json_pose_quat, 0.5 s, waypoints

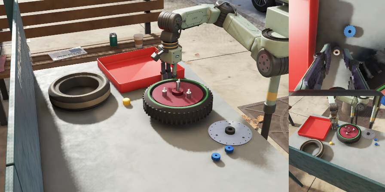R 576 -182 916, 0 0 -100, -31 95 0, 28. Camera 1036 962 1547, -25 -83 -49, -95 31 -4
{"arm": {"position": [0.576, -0.182, 0.916], "rotation": [0.002, 0.156, -0.988, 0.000], "gripper": 0.028}}

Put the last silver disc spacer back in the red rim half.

{"arm": {"position": [0.576, -0.182, 0.903], "rotation": [0.001, 0.156, -0.988, 0.000]}}
